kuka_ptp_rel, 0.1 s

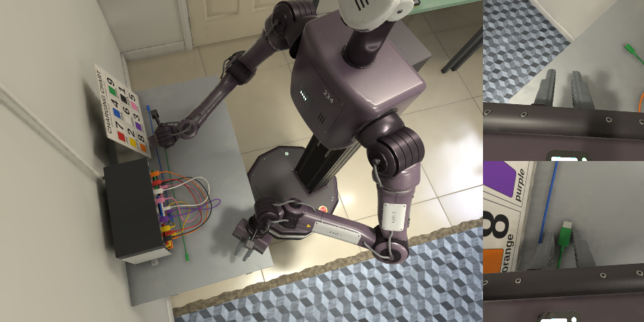R joints 18 20 -31 73 30 -90 80, 522 -330 23, 2 -47 -88, -100 -6 0, 25. L joints 4 41 -43 117 23 -81 58, 471 227 120, 52 28 -81, 48 -88 0, 21. Torso joints 812. Base. Camera 566 312 1255, -21 -30 -93, -88 48 4

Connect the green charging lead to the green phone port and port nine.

R: PTP_REL {A1 0.06, A2 -0.15, A3 0.02, A4 -0.31, A5 -0.04, A6 0.21, A7 0.03}
